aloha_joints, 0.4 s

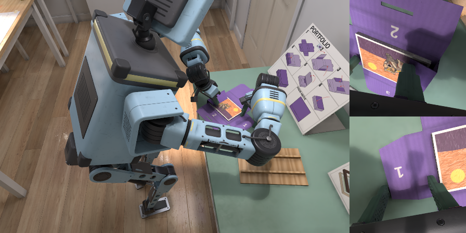R joints 105 34 -80 92 85 -98 45, 507 -178 15, -21 -2 -98, -21 98 3, 66. L joints 117 13 -104 121 51 -80 129, 418 -33 29, 42 -17 -89, -19 94 -27, 0. Torso joints 329. Base. Camera -15 -711 918, 19 60 -78, 92 -38 -6
[2.046, 0.220, -1.812, 2.108, 0.883, -1.394, 2.251, 0.00, 1.826, 0.595, -1.403, 1.597, 1.488, -1.703, 0.779, 0.60, 0.329, 0.000, 0.000, 0.000]

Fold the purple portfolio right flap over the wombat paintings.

[2.039, 0.221, -1.820, 2.101, 0.880, -1.389, 2.248, 0.00, 1.835, 0.583, -1.396, 1.603, 1.496, -1.716, 0.796, 0.60, 0.328, 0.000, 0.000, 0.000]
